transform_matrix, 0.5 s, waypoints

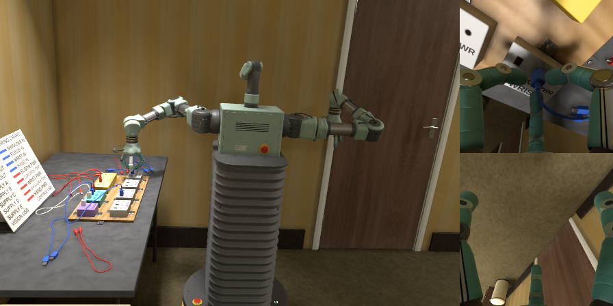R 232 -474 273, 0 0 -100, 100 0 0, 142, tips 0 -82 147, 71 41 147, -71 41 147. L 225 565 72, 0 0 -100, 43 90 0, 25, tips 0 20 133, 18 -10 133, -18 -10 132. Base. Camera -1633 252 719, 96 -10 -27, -8 -99 7
right matrix: -0.001 1.000 -0.003 0.232 1.000 0.001 0.000 -0.474 0.000 -0.003 -1.000 0.273; gripper: 0.142; thumb: 0.000 -0.082 0.147; index: 0.071 0.041 0.147; middle: -0.071 0.041 0.147
left matrix: -0.902 0.432 -0.001 0.225 0.432 0.902 0.003 0.565 0.002 0.002 -1.000 0.072; gripper: 0.025; thumb: 0.000 0.020 0.133; index: 0.018 -0.010 0.133; middle: -0.018 -0.010 0.132
base: 0.000 0.000 0.000

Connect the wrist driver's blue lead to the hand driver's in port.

left matrix: -0.794 0.608 -0.022 0.238 0.605 0.792 0.079 0.576 0.066 0.049 -0.997 0.152; thumb: 0.000 0.021 0.133; middle: -0.017 -0.010 0.132
